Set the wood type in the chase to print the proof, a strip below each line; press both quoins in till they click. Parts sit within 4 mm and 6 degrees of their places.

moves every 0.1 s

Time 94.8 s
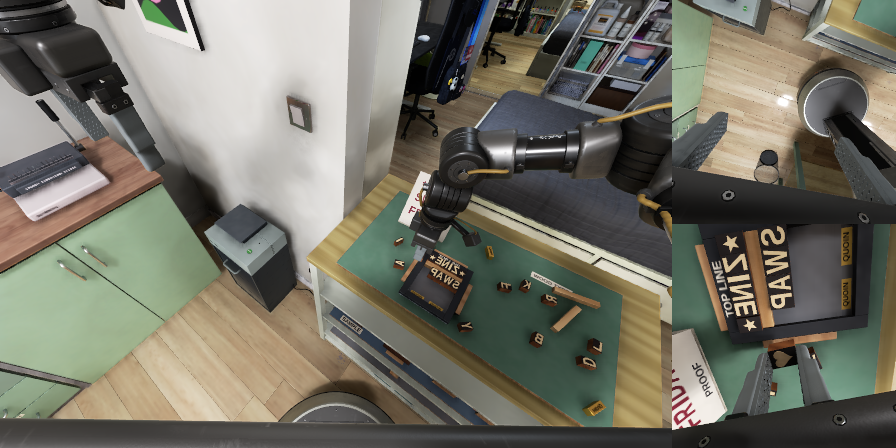C550 R556642343499600500445500417026e605547322 L435548321500600500585500448110e390476275

R517508479499509500500e519504490
R509507489500505500500 Le502502498
R503504496
hold
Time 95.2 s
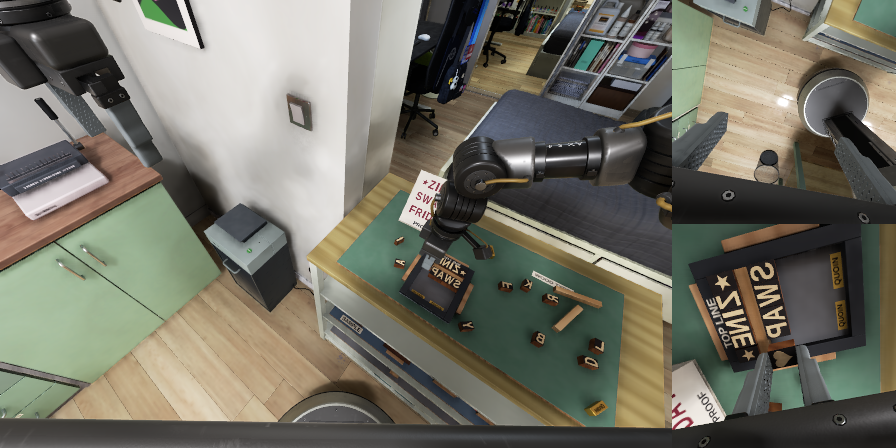C550 R560643338500600500439500421026e611546319 L435547321500600500585500448110e391476274

hold
hold
R500500500
R500502500
R500505501
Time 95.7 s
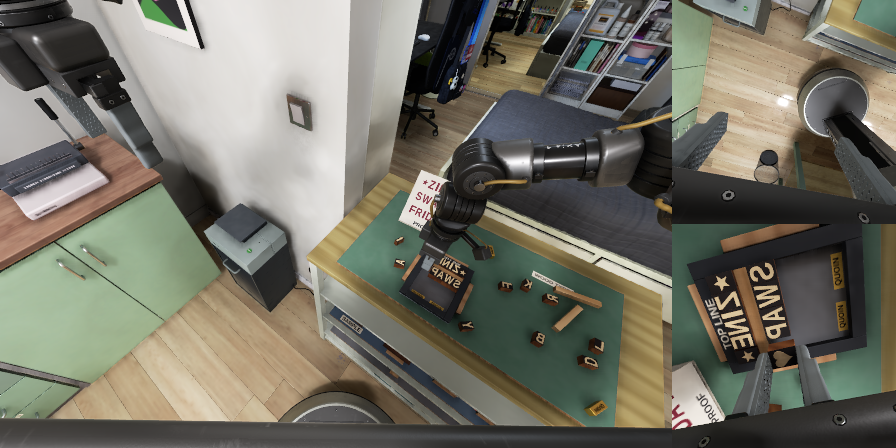C550 R560644339500600500439500421026e611547319 L435547321500600500585500448110e391476274

R500506501
R500506500
R500506499
R500505499
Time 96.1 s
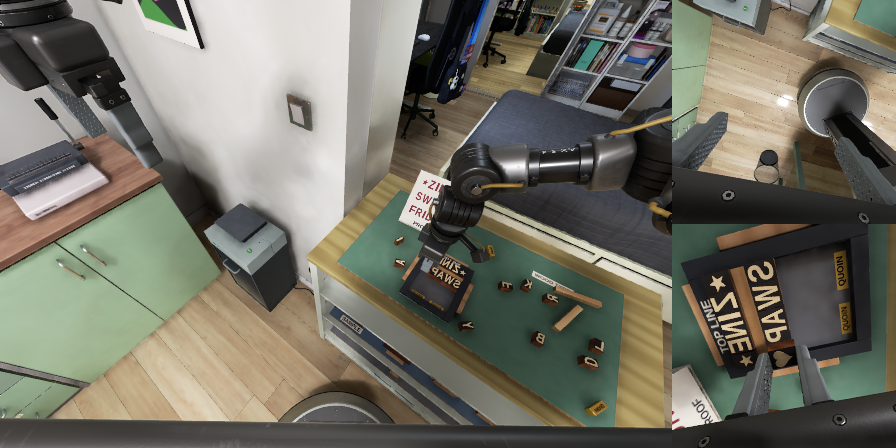C550 R560646338500600500439500421026e610548319 L435547321500600500585500448110e391476274

R501504499
R501505500
R501506500
R501506501
